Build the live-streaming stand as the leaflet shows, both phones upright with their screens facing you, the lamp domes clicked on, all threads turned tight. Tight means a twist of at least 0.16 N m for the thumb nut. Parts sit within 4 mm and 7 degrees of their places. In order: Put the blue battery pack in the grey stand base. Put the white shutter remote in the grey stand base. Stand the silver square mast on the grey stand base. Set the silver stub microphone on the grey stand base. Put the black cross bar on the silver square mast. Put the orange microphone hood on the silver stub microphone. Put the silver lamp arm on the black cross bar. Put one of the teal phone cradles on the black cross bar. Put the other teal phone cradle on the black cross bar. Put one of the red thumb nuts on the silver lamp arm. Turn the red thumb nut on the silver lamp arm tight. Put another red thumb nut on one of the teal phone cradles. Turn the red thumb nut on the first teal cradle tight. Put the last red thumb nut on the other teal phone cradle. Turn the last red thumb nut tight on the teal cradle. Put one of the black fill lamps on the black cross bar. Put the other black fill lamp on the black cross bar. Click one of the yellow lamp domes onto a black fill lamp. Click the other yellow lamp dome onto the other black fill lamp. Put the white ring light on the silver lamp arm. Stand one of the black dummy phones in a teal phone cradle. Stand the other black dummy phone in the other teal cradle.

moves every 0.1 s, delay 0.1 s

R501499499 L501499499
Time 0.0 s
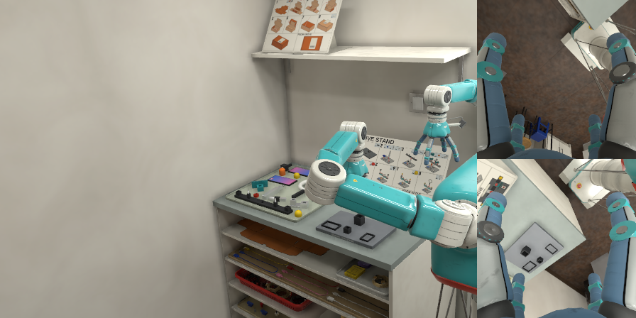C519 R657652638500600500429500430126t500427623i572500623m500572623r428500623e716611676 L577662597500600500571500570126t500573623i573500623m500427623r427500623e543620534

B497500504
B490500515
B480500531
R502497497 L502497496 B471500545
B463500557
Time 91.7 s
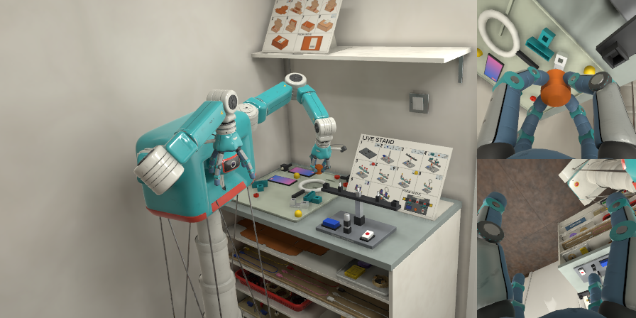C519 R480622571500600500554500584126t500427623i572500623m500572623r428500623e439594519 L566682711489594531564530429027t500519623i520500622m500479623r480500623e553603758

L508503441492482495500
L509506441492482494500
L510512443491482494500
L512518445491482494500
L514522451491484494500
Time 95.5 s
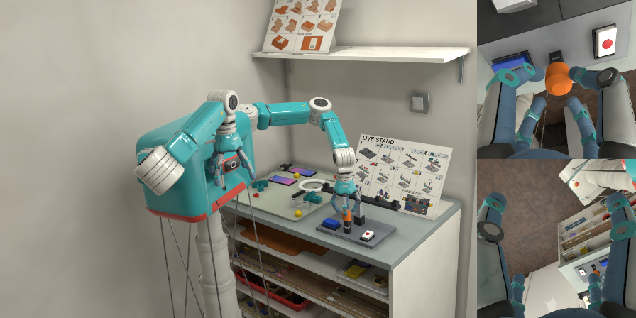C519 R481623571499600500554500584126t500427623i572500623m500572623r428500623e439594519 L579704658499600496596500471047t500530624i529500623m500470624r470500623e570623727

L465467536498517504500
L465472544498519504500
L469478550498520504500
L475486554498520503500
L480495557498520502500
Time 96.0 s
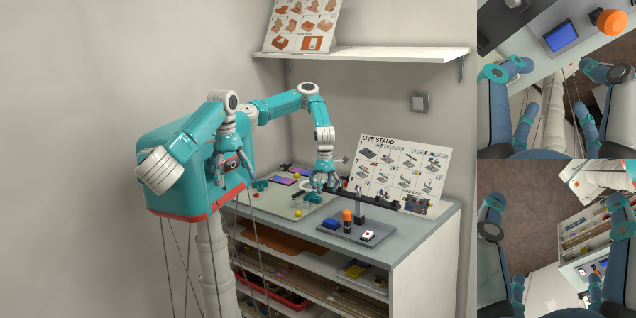C519 R480622571499600500554500584126t500427623i572500623m500572623r428500623e439594519 L562688678492600494581503442068t500541624i541500623m500459623r460500623e560610750

L484506558498520500500
L487516558499519499500
L487525556500517497500
L486532553501515496500
L485537548502512495500
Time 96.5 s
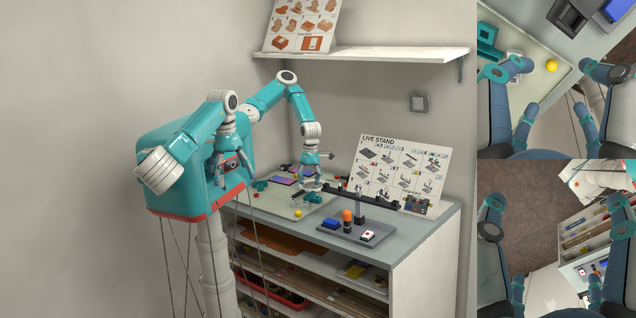C519 R480622571499600500554500584126t500427623i572500623m500572623r428500623e439594519 L553693709491599494556500417068t500541624i541500623m500459623r460500623e540600769

L483540542502510495500
L483540533502508496500
L485537525501505497500
L489530516501503498500
L493522508501502498500
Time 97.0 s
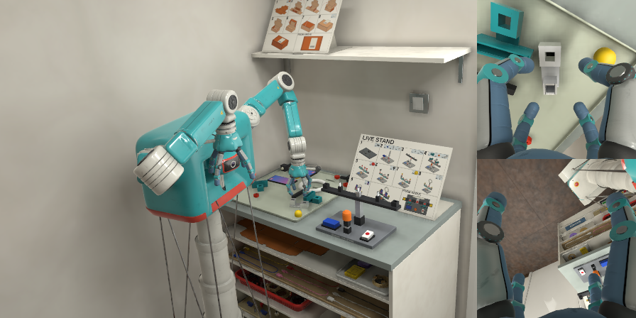C519 R480622571500600500554500584126t500427623i572500623m500572623r428500623e439594519 L544715729498600498541499409068t500541624i541500623m500459623r460500623e537603772

L497512504
hold
L500499500
hold
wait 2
L500501500
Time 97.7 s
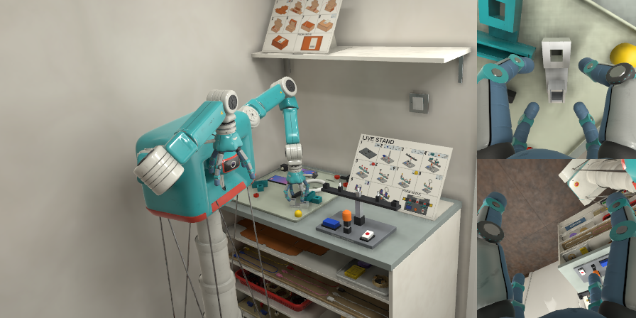C519 R480622571500600500554500584126t500427623i572500623m500572623r428500623e439594519 L542721731500600499539499408068t500541624i541500623m500459623r460500623e539607772

L500504500
L500509500
L500512500e509511494
L499516500
L499520501i502500503
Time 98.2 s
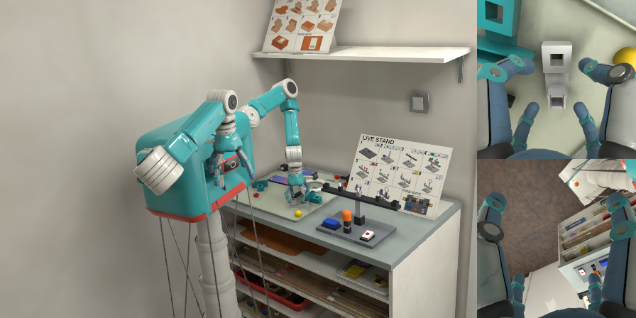C519 R480622571500600500554500584126t500427623i572500623m500572623r428500623e439594519 L543724731501600499540499408068t500541624i539500621m500459623r460500623e541609771

L499520504i508500506
L500511501i504500502
hold
Li499500499
hold
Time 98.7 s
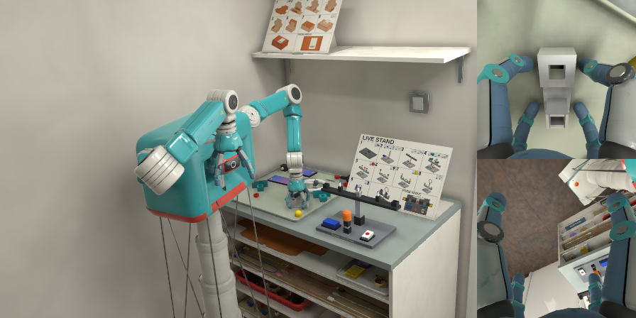C519 R480622571500600500554500584126t500427623i572500623m500572623r428500623e439594519 L542731731500600499540499408068t500541624i542500624m500459623r460500623e544615769

hold
Lt500495500i496500500m500504500r504500500
Lt500494500i495500500m500505500r505500500
Li495500500m500505500r505500500
Lt500494500i495500500m500505500r505500500
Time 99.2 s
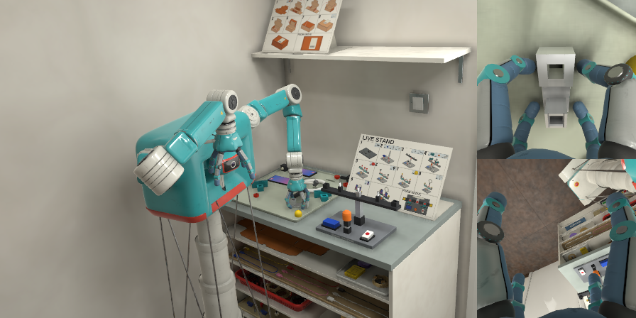C519 R480622571500600500554500584126t500427623i572500623m500572623r428500623e439594519 L542731731500600499540499408062t500537624i538500623m500462623r462500623e544615769

Lt500494500i495500500m500506500r505500500
Lt500494500i495500500m500506500r505500500
Lt500494500i495500500m500506500r505500500
Lt500494500i495500500m500506500r505500500
Lt500499500i501500500m500501500r506500500
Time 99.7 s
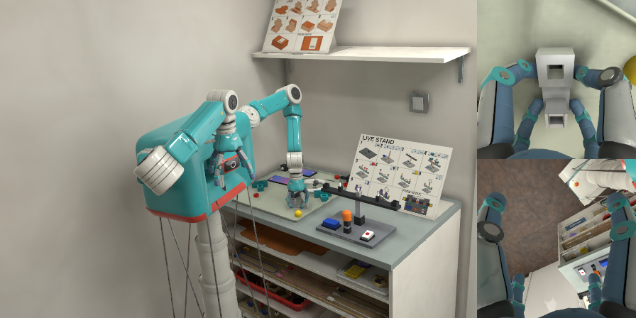C519 R480622571500600500554500584126t500427623i572500623m500572623r428500623e439594519 L542731731500600499540499408047t500529624i532500623m500469624r469500623e544615769

Lt500488495i485500495m500516494r515500495
Lt500478489i470500486m500530485r528500486
Lt500471483i460500476m500540475r537500476
Lt500473485i462500478m500538477r536500478
L499496500
L499491500
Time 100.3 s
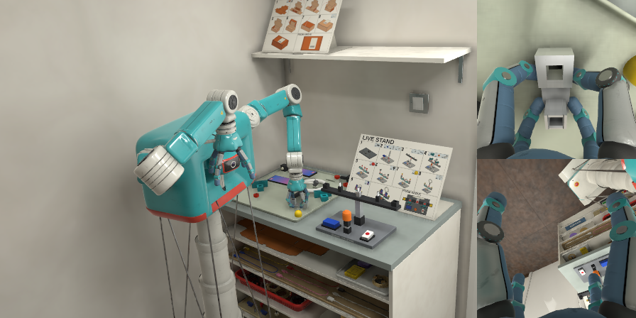C519 R480622571500600500554500584126t500427623i572500623m500572623r428500623e439594519 L542731731500600499540499408040t500526622i529500622m500472622r473500622e544615769

L500485500
L501480500
L506471498500505500500
L512462495500510501500
L517456491500514501500
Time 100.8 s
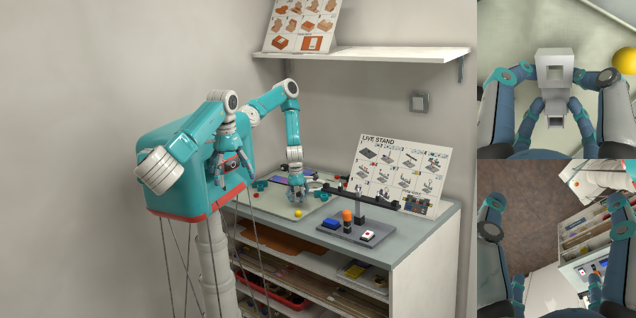C519 R480622571500600500554500584126t500427623i572500623m500572623r428500623e439594519 L543722731500600499537499407040t500526622i529500622m500472622r473500622e540607771

L521454488500518500500
L523455483500521500500
L525457480500524501500
L528459477499527501500
L530462473499529501500
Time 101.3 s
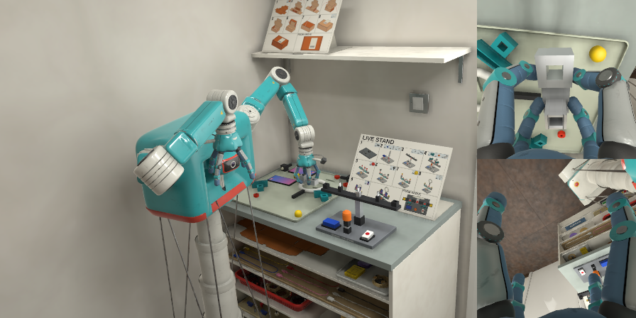C519 R480622571500600500554500584126t500427623i572500623m500572623r428500623e439594519 L555698723499600499502499400040t500526622i529500622m500472622r473500622e533596773

L531468469500531501500
L532474466500533500500
L533480463499534500500
L533485462499535500500
L532491461499536500500m501537478e533513471
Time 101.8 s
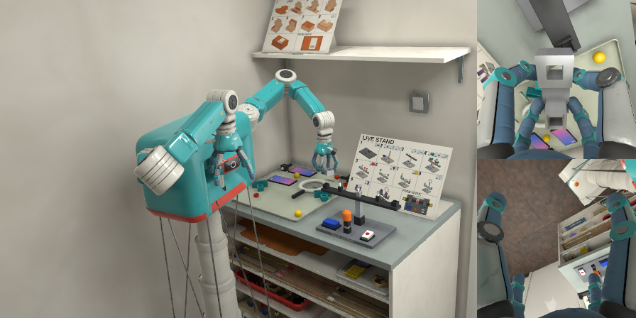C519 R480622571500600500554500584126t500427623i572500623m500572623r428500623e439594519 L573682707498600499446498416040t500526622i529500622m500472622r473500622e543600766

L532497461499536499500m501537478e532513467
L532501462500535499500i463499478m501537478r535499479e530514465
L532503464500535499500i463499478m501537478r535499479
L530504469499532499500i463499478m502537478r535499479
L527504474499528499500i463499478m502537478r535499479
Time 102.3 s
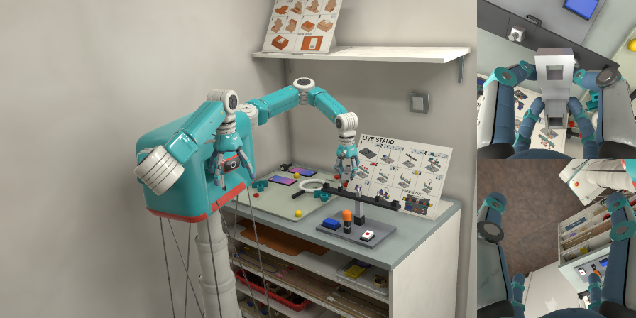C519 R480622571500600500554500584126t500427623i572500623m500572623r428500623e439594519 L591681686498600499405498468040t500526622i529500622m500472622r473500622e561608749

L522502481499521498500i463499478m502537478r535499479
L516501488500515498500i463499478m502537478r535499479
L508500495500508499500i463499478m502537478r535499479
Li463499478m502537478r535499479
Li463499478m502537478r535499479
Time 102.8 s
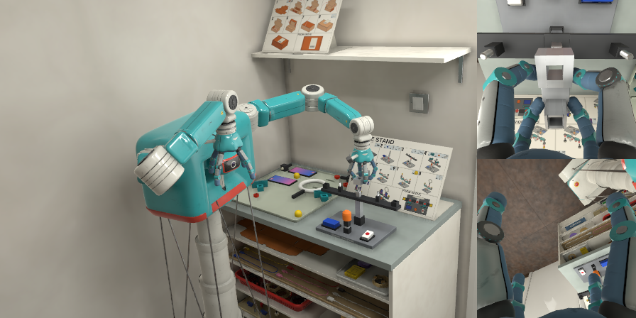C519 R480622571500600500554500584126t500427623i572500623m500572623r428500623e439594519 L602683676500600499400500502040t500526622i529500622m500472622r473500622e566612738

Li463499478m502537478r535499479
Lt500474486i463499478m502537478r535499479
Li462499478m502537478r535499479
L499500501500501500500i462499478m502537478r535499479
L498503500i463499478m502537478r535499479
L497505500499501500500i463499478m502537478r535499479
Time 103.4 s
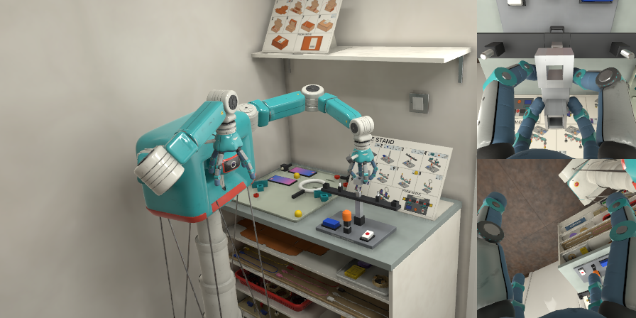C519 R480622571500600500554500584126t500427623i572500623m500572623r428500623e439594519 L602683677500600499400500503040t500526622i529500622m500472622r473500622e566612738

L498506500499501500500i463499478m502537478r535499479
L499506501i463499478m502537478r535499479
L499508501i463499477m502537477r535499478
L499508500i463499477m503537477r535499478
L499508500i463499478m503537478r535499479
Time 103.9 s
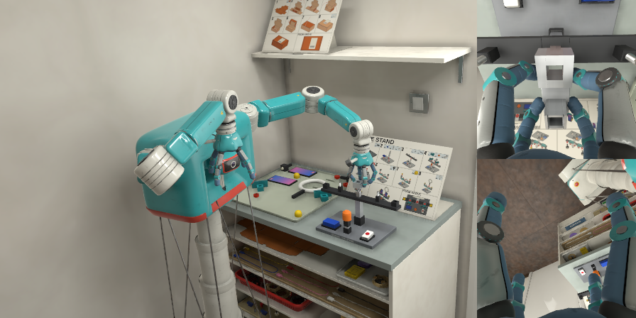C519 R480622571500600500554500584126t500427623i572500623m500572623r428500623e439594519 L602688677500600498400500504040t500526622i529500622m500472622r473500622e567614738

L499506500i463499478m503537477r535499478
Li463499478m503537477r535499478
Li463499478m503537477r535499478
Li463499478m503537478r535499479
Li463499478m503537478r535499479
L500499501i463499478m503537478r535499479
Li463499478m503537478r535499479
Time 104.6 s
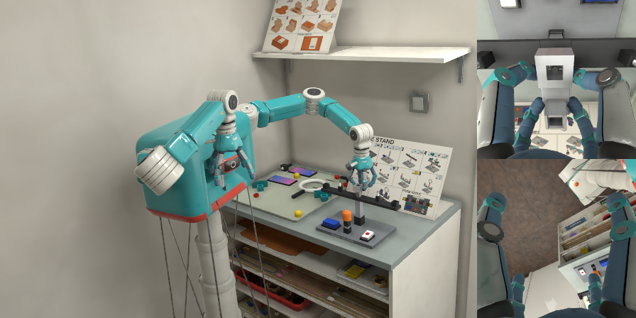C519 R480622571500600500554500584126t500427623i572500623m500572623r428500623e439594519 L602691676500600498400500504040t500526622i529500622m500472622r473500622e567616738

L499500500i463499478m503537478r535499479
L499501500i463499478m503537478r535499479
L499501501i463499478m503537478r535499479
Li463499478m503537478r535499479
L499499501i463499478m503537478r535499479
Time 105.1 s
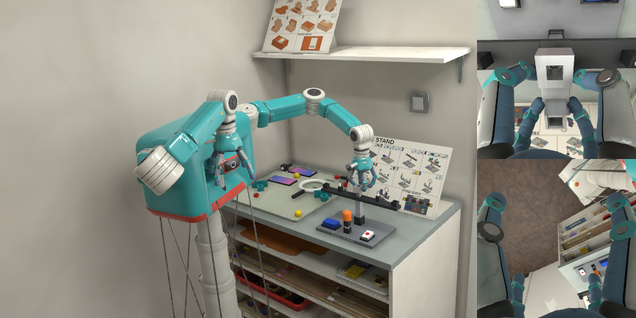C519 R480622571500600500554500584126t500427623i572500623m500572623r428500623e439594519 L602692676500600498400500504040t500526622i529500622m500472622r473500622e567616738

L499499500i463499478m503537478r535499479
L500499499i463499478m503537478r535499479
L500499500i463499478m503538478r535499479
L500500501i463499478m503538478r535498479
L499502501i463499478m503537478r535498479
L499502500i463498478m503537478r535498479
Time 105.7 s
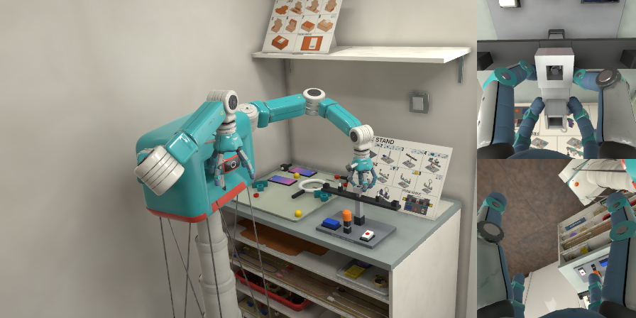C519 R480622571500600500554500584126t500427623i572500623m500572623r428500623e439594519 L602692676500600498400500504040t500526622i529500622m500472623r473500622e567617738

L499501500i463498478m503537478r535498479
Li463498478m503537478r535498479
Li463498478m503537478r535498479
Li463498478m503537478r535498479
L499500500t501475487i463498478m503537478r535498479
L500502500i463498478m504537478r535498479
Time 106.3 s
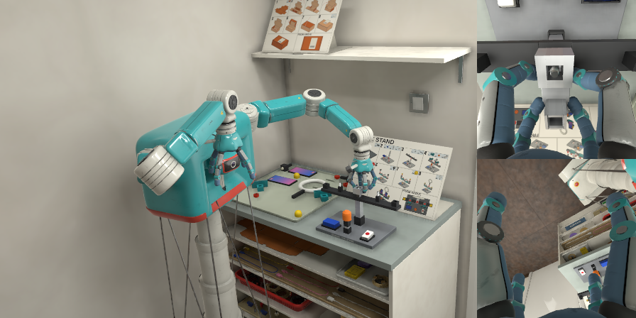C519 R480622571500600500554500584126t500427623i572500623m500572623r428500623e439594519 L602693676500600498400500504040t500526622i529500622m500472623r473500622e567617738

L500504501i462498477m504537477r535498479
L499505501i462498477m504537477r535498479
L499505501i462498477m504537477r534498479
L499504500i463498477m504537477r534498479
L499503500i463498477m504537477r534498479
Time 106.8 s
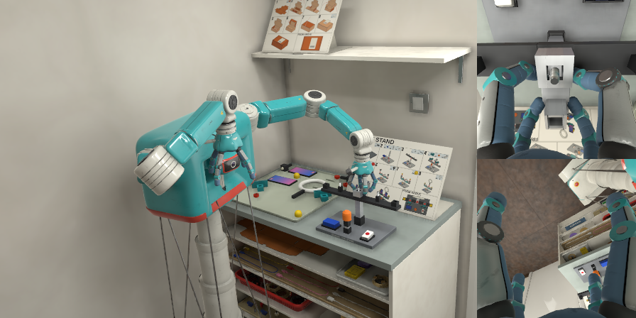C519 R480622571500600500554500584126t500427623i572500623m500572623r428500623e439594519 L602696676500600498400500504040t500526622i529500622m500472622r473500622e567618737

Li463498477m504537477r534498479
Li463498478m504537478r534498480
Li463498478m504537478r534498480
Li463498477m504537477r534498479
Lt500487495i479499492m502521492r519499492
L500499501t500499500i499500500m500501500r501500500
L500498501t500501500i501500500m500499500r499500500
Lt500502500i502500500m500498500r498500500
L499498500t500503500i503500500m500497500r497500500
L499497500t500509500i507500500m500493500r492500500
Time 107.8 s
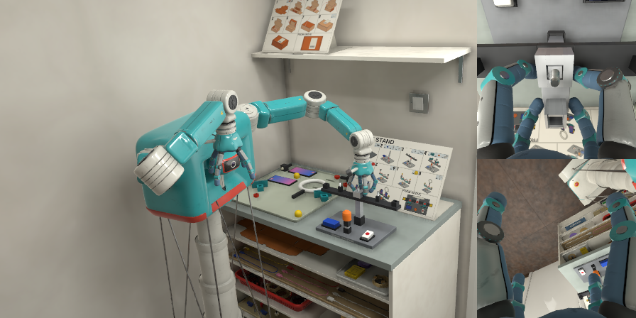C519 R480622571500600500554500584126t500427623i572500623m500572623r428500623e439594519 L602697676500600498400500504046t500528623i532500623m500469623r471500623e567619737

L499495501t500511500i510500500m500491500r490500500
L500493501t500508500i507500500m500494500r493500500
L500489500t500503500i502500500
L499484500i499500500r499500500
L499482500
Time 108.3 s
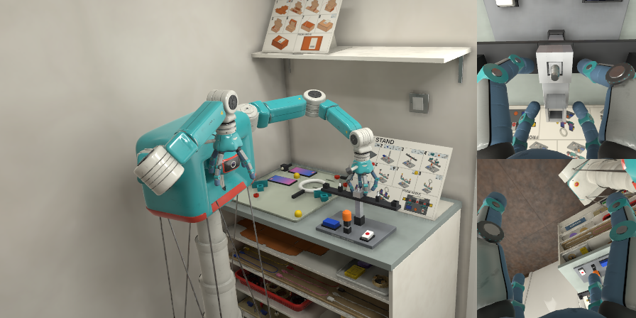C519 R480622571500600500554500584126t500427623i572500623m500572623r428500623e439594519 L602694676500600498400500504064t500539623i540500623m500461623r461500623e567618737

L499485500
L496486510500498500500
L491483527500495500500
L484484542500492500500
L477490553499489500500
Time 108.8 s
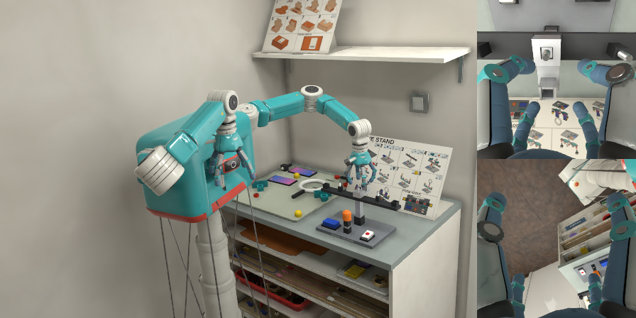C519 R481623571499600500554500584126t500427623i572500623m500572623r428500623e439594519 L600686681500600498400500501064t500539623i539500623m500461623r461500623e564613743

L474497557499487500500
L472503557500486500500
L469507555500486500500
L467509554499486500500
L465511553499486501500
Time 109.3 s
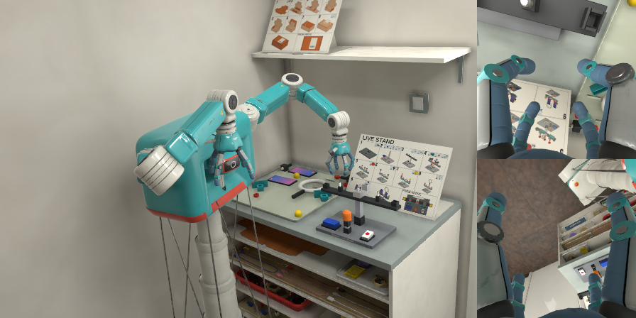C519 R480622571499600500554500584126t500427623i572500623m500572623r428500623e439594519 L586686711501600497403500477064t500539623i539500623m500461623r461500623e545602765

L463513551500486501500
L461515549500487501500e465482514
L460516548500488500500
L459516546500490500500
L457517547501490501500
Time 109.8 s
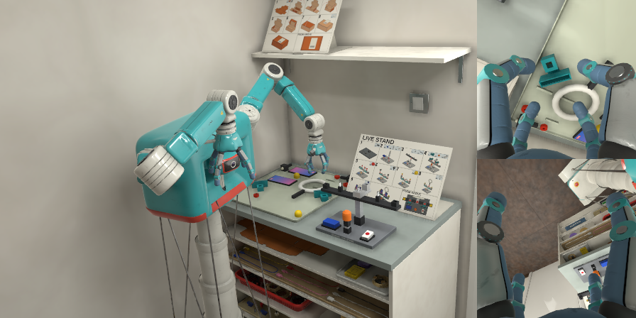C519 R480622571499600500554500584126t500427623i572500623m500572623r428500623e439594519 L565694738501600496412499453064t500539623i539500623m500461623r461500623e525590775

L458517545500491501500
L458517544500492500500
L457517544501492500500
L456517544501493501500e495498501
L457517542501494501500
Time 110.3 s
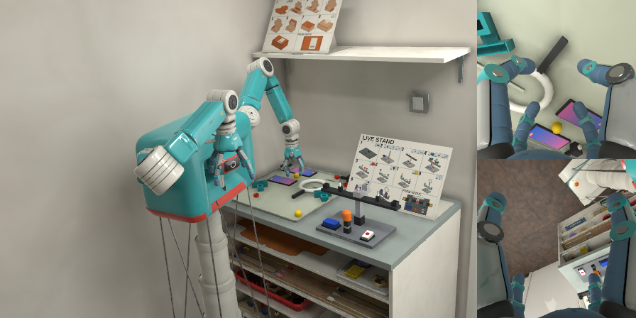C519 R480622571500600500554500584126t500427623i572500623m500572623r428500623e439594519 L541704762501600497421499439064t500539623i539500623m500461623r461500623e515583775

L460516539500495500500
L461516539501496500500e523510497
L464515537501496500500e529518497
L465514536501496500500e525525500
L465515534500497501500e519530504
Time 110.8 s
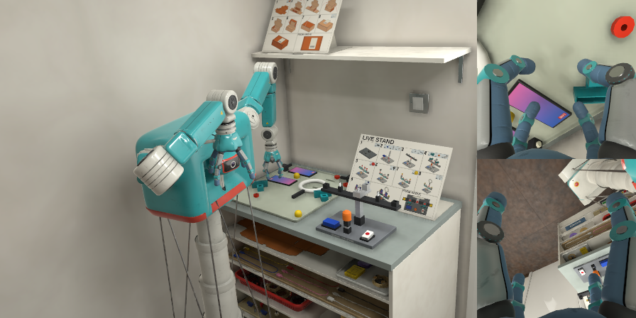C519 R480622571500600500554500584126t500427623i572500623m500572623r428500623e439594519 L519714783501600498428500431064t500539623i539500623m500461623r461500623e523588775

L467515532500498500500
L475513525
L484511517501499500500
L491506509
hold
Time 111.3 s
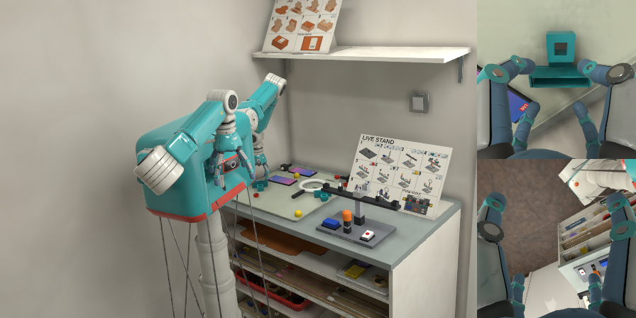C519 R480622571500600500554500584126t500427623i572500623m500572623r428500623e439594519 L504722797501600498431499428064t500539623i539500623m500461623r461500623e530604777

L500499500
hold
hold
hold
L500501500
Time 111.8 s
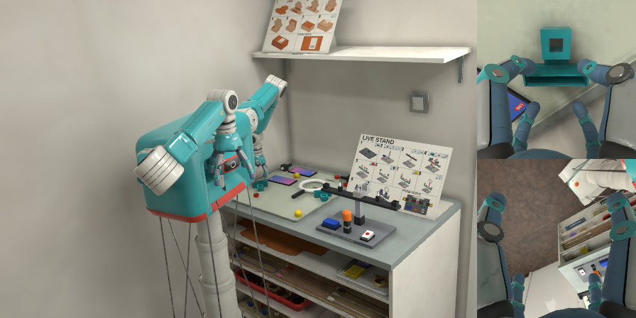C519 R480622571500600500554500584126t500427623i572500623m500572623r428500623e439594519 L503722798500600499431500428064t500539623i539500623m500461623r461500623e530605777

L500504500
L500507500
L500509500
L500508500
L500506500e499507502
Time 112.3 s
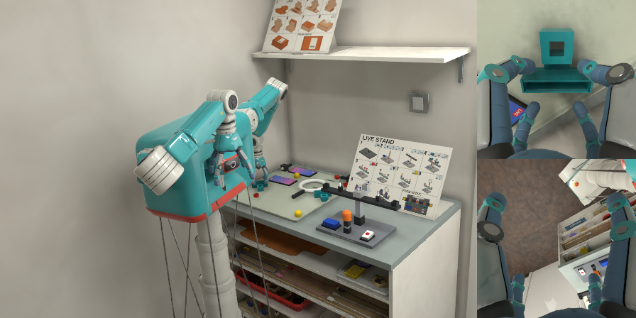C519 R480622571500600500554500584126t500427623i572500623m500572623r428500623e439594519 L503726798501600499431500428064t500539623i539500623m500461623r461500623e531608778

Le499502501
hold
hold
hold
Lt500496500i496500500m500504500r504500500
Lt500495500i495500500m500505500r505500500
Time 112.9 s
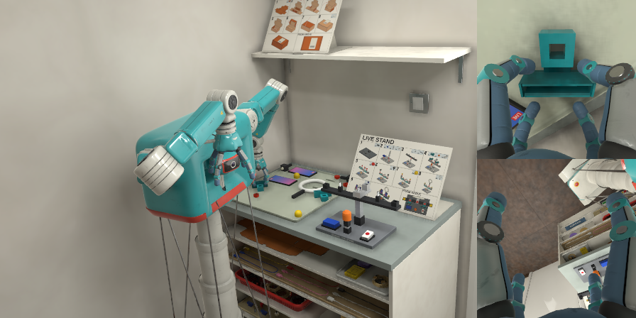C519 R480622571500600500554500584126t500427623i572500623m500572623r428500623e439594519 L503727798500600499431500428064t500539623i539500623m500461623r461500623e531610778

Lt500495500i495500500m500505500
Lt500495500i495500500m500505500r505500500
Lt500495500i495500500m500505500r505500500
Lt500495500i495500500m500505500r505500500
Lt500495500i495500500m500505500r505500500
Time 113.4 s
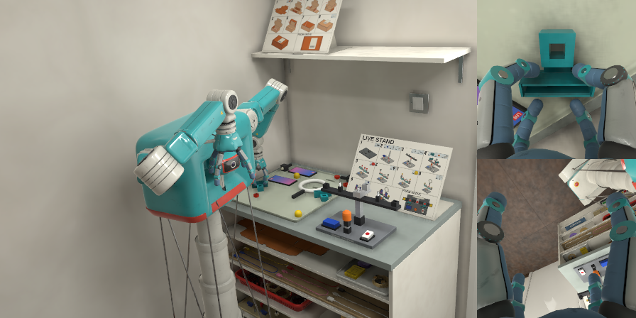C519 R480622571500600500554500584126t500427623i572500623m500572623r428500623e439594519 L503727798500600499431500428050t500531623i533500623m500468623r468500623e531610778

Lt500495500i495500500m500505500r505500500
Lt500495500i495500500m500505500r505500500
Lt500495500i495500500m500505500r505500500
Lt500495500i495500500m500505500r505500500
Lt500495500i495500500m500505500r505500500
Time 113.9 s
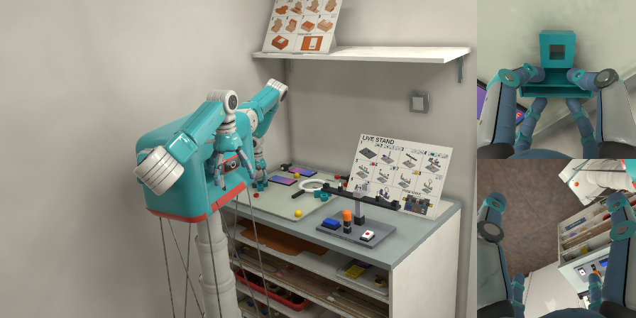C519 R480622571500600500554500584126t500427623i572500623m500572623r428500623e439594519 L503727798500600499431500428036t500524623i526500623m500475623r475500623e531610778

Lt500495500i495500500m500505500r505500500
Lt500495500i495500500m500505500r505500500
Lt500500499i495500500m500505500r499500500
Lt500494497i492500496m500509496r509500496
Lt500481490i475500486m500525485r526500485
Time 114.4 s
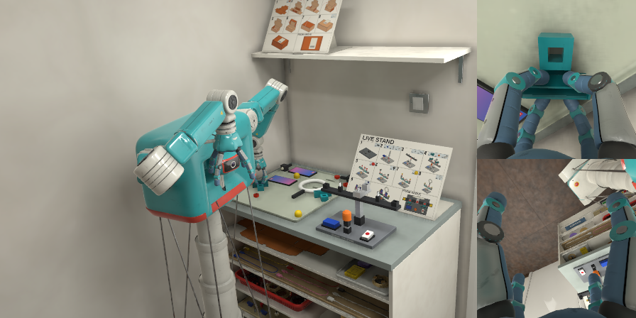C519 R480622571500600500554500584126t500427623i572500623m500572623r428500623e439594519 L503727798500600499431500428026t500519623i520500624m500480624r478500624e531610778

Lt500471481i463500471m500537470r538500471
Lt500470478i461500467m500539466r540500467
hold
Lt500472479
L499496500r539500468
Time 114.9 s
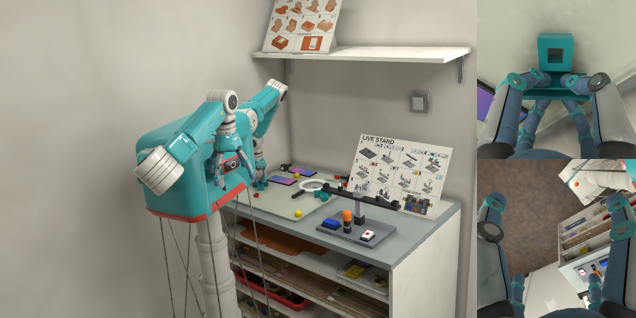C519 R480622571500600500554500584126t500427623i572500623m500572623r428500623e439594519 L503727798500600499431500428020t500516622i518500622m500482622r482500622e531610778

L499492500
L500486501
L502482499500498499500
L513484489499492494500
L525489478498486488500
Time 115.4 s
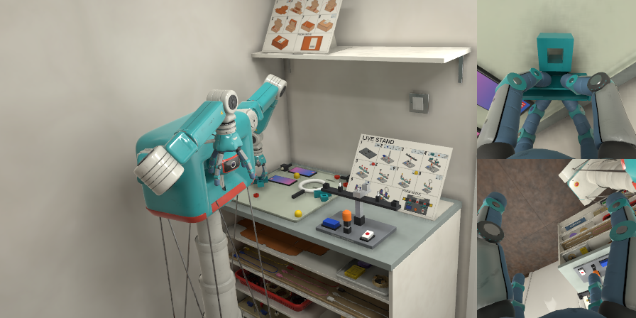C519 R480622571500600500554500584126t500427623i572500623m500572623r428500623e439594519 L504721797502600499433501426020t500516622i517500622m500482622r482500622e530604777

L534491471498481484500
L540492468497478482500
L542492468496478482500
L544492468495477482500
L544491470495476483500
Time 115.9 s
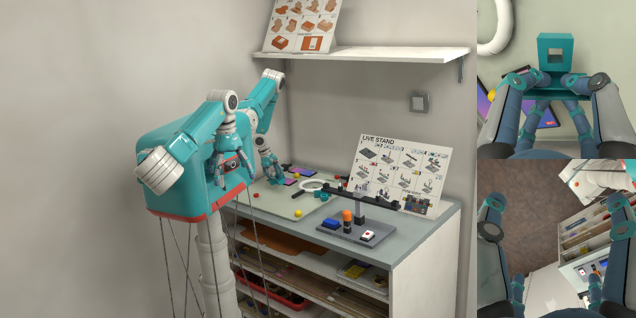C519 R480622571500600500554500584126t500427623i572500623m500572623r428500623e439594519 L525717782532595501467512406020t500516622i517500622m500482622r482500622e528597776

L544490470494476483500
L544489471493475484500
L543488471492474485500
L543487470491473486500
L541486470491473487500
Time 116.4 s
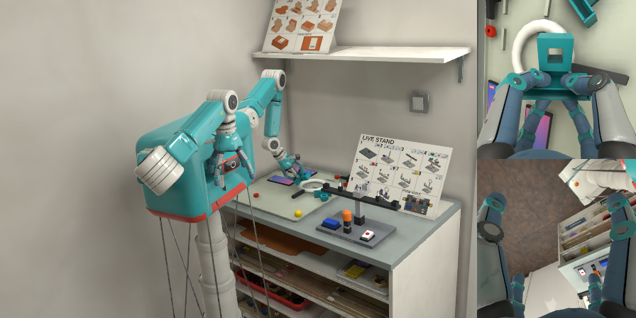C519 R480622571500600500554500584126t500427623i572500623m500572623r428500623e439594519 L551711766556582512517503402020t500516622i517500622m500482622r482500622e529596775

L539484469490472489500
L537483468489472491500
L533482467487472493500
L530481465487472495500
L526480462486473497500
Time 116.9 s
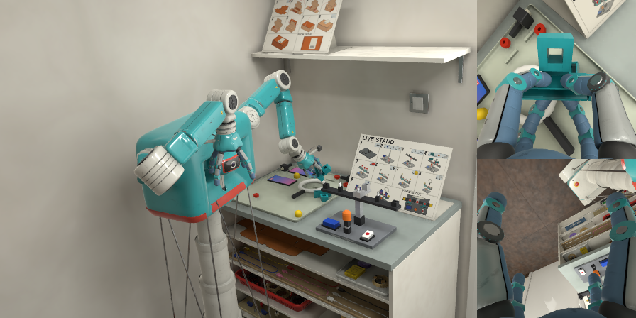C519 R480622571500600500554500584126t500427623i572500623m500572623r428500623e439594519 L571702749559576527563478425020t500516622i517500622m500482622r482500622e533599773

L522479460486475500500
L517478458485477503500
L513478456485478506500
L508478454485481508500
L505477451485484509500t500473481m499539466
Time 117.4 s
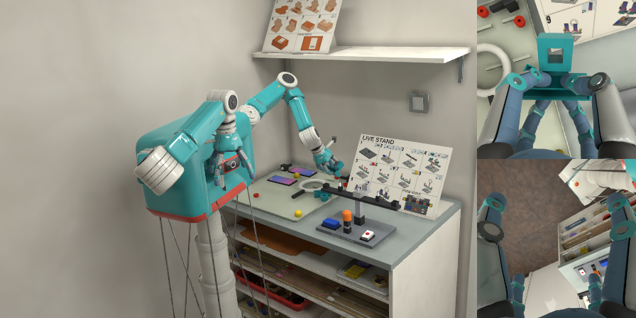C519 R480622571500600500554500584126t500427623i572500623m500572623r428500623e439594519 L582691726542586528589467467020t500516622i517500622m500482622r482500622e541602769

L500478449486486511500e520503482
L496479449487489513500
L493479449488491514500
L489482450488494514500
L486486453489497513500
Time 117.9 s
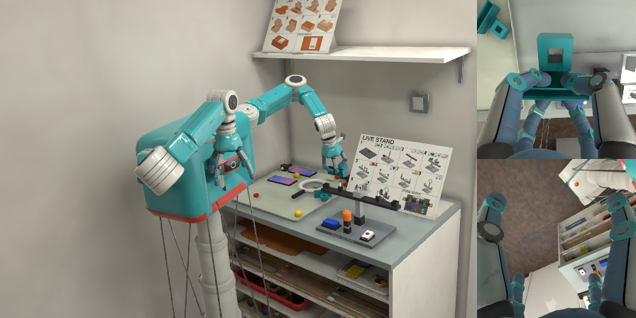C519 R480622571500600500554500584126t500427623i572500623m500572623r428500623e439594519 L580680698517598512599484494020t500516622i517500622m500482622r482500622e552605760

L485490457491498511500
L488497468494499508500
L491504479497500506500
L495504490498501503500
hold
